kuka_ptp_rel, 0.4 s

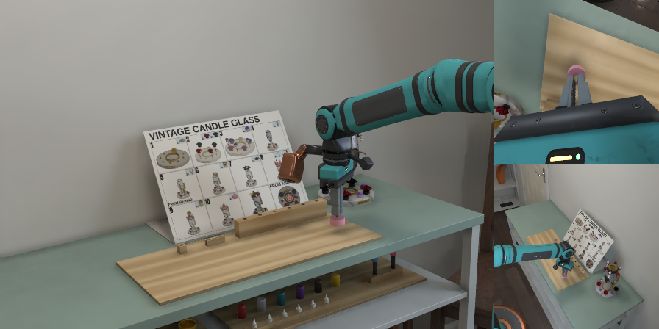R joints -9 -2 111 0 70 -31, 614 88 869, 0 0 -100, -65 76 0, 7. Camera -759 833 1424, 90 -34 -27, -36 -93 -4

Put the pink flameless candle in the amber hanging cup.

PTP_REL {A1 3.80, A2 3.77, A3 -12.25, A4 0.02, A5 8.49, A6 -3.82}
GRIP(0.0)
